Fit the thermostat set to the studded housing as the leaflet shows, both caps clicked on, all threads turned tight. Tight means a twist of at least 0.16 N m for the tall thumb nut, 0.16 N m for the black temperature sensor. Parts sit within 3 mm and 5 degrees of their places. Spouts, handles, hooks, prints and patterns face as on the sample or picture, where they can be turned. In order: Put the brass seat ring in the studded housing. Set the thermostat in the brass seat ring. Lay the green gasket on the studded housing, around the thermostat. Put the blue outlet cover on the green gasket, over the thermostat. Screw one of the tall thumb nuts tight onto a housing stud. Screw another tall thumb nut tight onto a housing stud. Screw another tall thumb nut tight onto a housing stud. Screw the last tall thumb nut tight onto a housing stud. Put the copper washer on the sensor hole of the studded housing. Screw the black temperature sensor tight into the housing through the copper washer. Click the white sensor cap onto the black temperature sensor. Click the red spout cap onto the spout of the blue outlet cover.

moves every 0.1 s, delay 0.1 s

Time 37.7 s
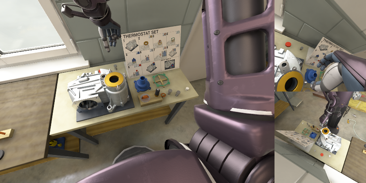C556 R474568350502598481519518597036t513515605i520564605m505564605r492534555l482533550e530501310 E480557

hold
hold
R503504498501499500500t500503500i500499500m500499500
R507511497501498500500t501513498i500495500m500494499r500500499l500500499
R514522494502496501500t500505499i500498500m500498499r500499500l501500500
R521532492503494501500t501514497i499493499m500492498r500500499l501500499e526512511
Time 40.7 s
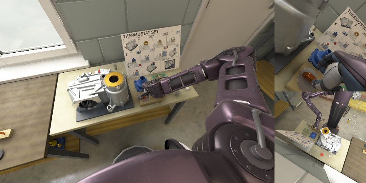C556 R514639338500600500475500597028t512519605i520560606m505560605r492534556l482533550e578560315 E480557

hold
R499504499
R499510499500501500500
R499515499
R500517499
R500515499
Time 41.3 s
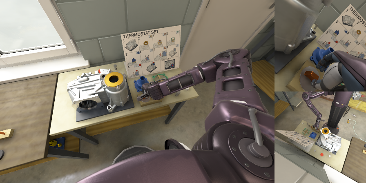C556 R514643338500600500476500597028t512519605i520560606m505560605r492534556l482533550e577562316 E480557

R500513499
R499507499
hold
hold
Rt500506500i500494500m500495500
hold
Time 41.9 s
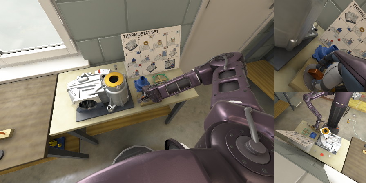C556 R514647338500600500476500597028t512519605i520560606m505560605r492534556l482533550e576565316 E480557

Rt500506500i500494500m500494500
Rt500505500i500494500m500494500
Rt500504500i500494500m500494500
Rt500505500i500493500m500494500
Rt500505500i500493500m500494500
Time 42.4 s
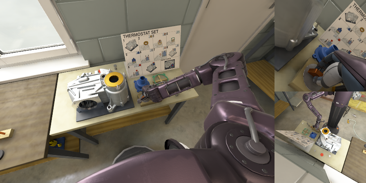C556 R514647338500600500476500597011t512527605i520550606m505551606r492534556l482533550e576565316 E480557

Rt501504499i499497499m500498499
Rt502513495i498494497m500495497r500500498l501500498
Rt503521491i497490495m499491494
Rt503523490i498489495m499490494r500500497
Ri498488495m499489495l501500498
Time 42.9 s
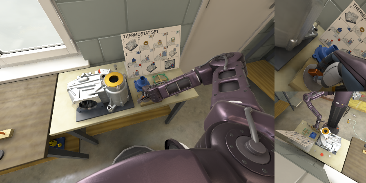C556 R514647338500600500476500597007t513529604i520548606m505549605r492534554l482533549e576565316 E480557

Rr500500498
Rt502522491r500500498l501500498
Rr500500498l500500498
hold
Rt503522491r500500498l500500498
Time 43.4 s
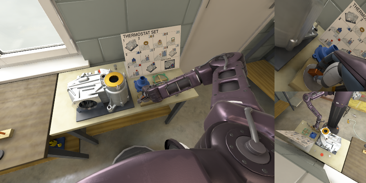C556 R514647338500600500476500597007t512529604i521548605m505549605r492534551l483533546e576565316 E480557

hold
R499496499
R499491499r500501498l500501499
R500482499e505489499
R500472500e507482499
R497464500e506480499
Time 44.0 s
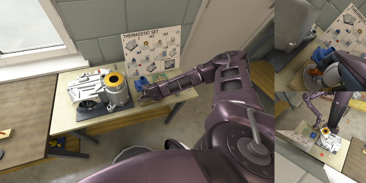C556 R514643338500600500476500597007t512529604i521548605m505549605r492534548l482534544e577564315 E480557

R492461500e504481500
R487457500e501479502
R482454500e495477505
R479451501
R478450501500499500500e489472506
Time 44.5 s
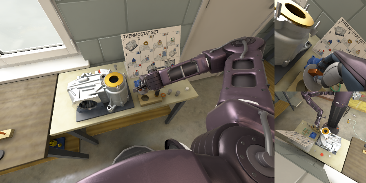C556 R508622339500600500476500597007t512529604i521548605m505549605r492534548l482534544e578553316 E480557

R478450501e486468506
R478449501e482461505
R476451501e479456503
R473453501e475454501
R466464502500499500500e466457501
